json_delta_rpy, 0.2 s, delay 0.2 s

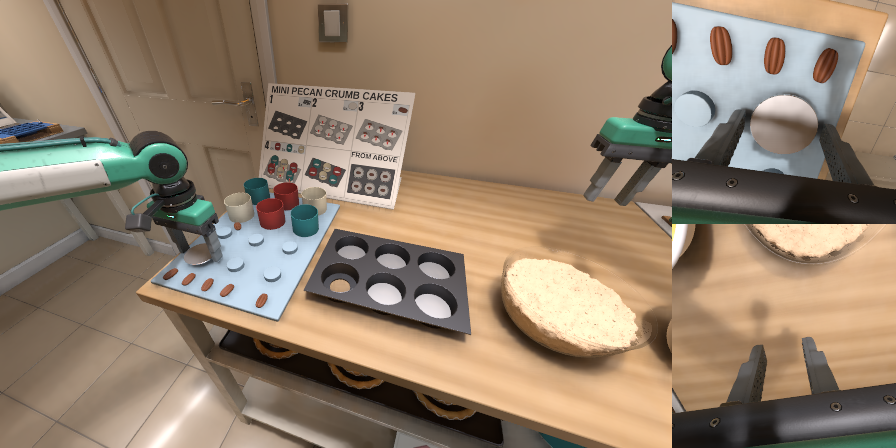R 520 -483 1014, 0 0 -100, 32 95 0, 36. L 549 277 869, 0 0 -100, 32 95 0, 74. Base. Head -1 38. Camera 141 -2 1256, 79 -2 -62, -2 -100 0

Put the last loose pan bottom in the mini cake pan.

{"left": {"grip": 0.54}}
